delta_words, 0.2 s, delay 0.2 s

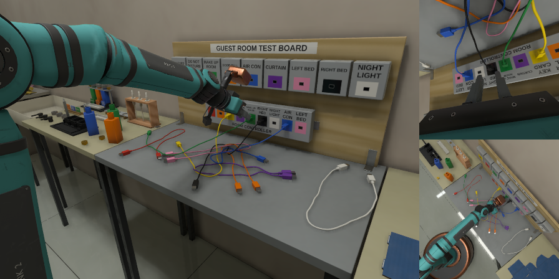R 108 292 890, 61 60 51, -63 -1 77, 27. Camera 446, -2 39 92, 100 5 0

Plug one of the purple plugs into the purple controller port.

R right 23 down 12 near 117 tipnear 1 cw 22 tipleft 2
